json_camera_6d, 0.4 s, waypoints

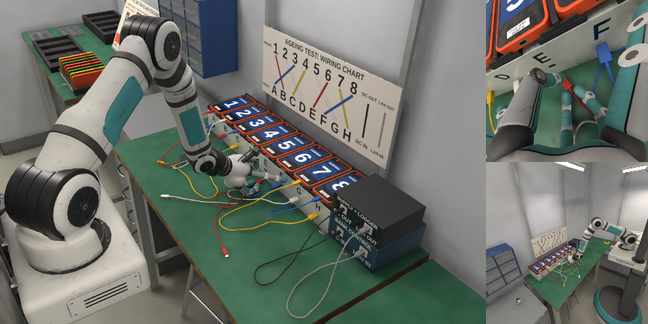R 41 54 1394, 62 26 74, -41 91 2, 25, tips 0 -21 147, 113 -37 129, 12 17 146, -12 15 146, -113 -37 129. Base. Camera 861, -1 -82 -57
{"arm": {"position": [0.041, 0.054, 1.394], "rotation": [0.668, 0.320, -0.672, -0.413, 0.910, 0.024], "gripper": 0.025, "thumb": [0.000, -0.021, 0.147], "index": [0.113, -0.037, 0.129], "middle": [0.012, 0.017, 0.146], "ring": [-0.012, 0.015, 0.146], "little": [-0.113, -0.037, 0.129]}, "base": [0.000, 0.000, 0.000]}

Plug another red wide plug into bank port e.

{"arm": {"position": [0.041, 0.060, 1.399], "rotation": [0.675, 0.320, -0.665, -0.416, 0.909, 0.015], "gripper": 0.014, "thumb": [0.000, -0.014, 0.144], "index": [0.106, -0.035, 0.135], "middle": [0.009, 0.013, 0.144], "ring": [-0.009, 0.013, 0.144], "little": [-0.106, -0.035, 0.135]}, "base": [0.000, 0.000, 0.000]}
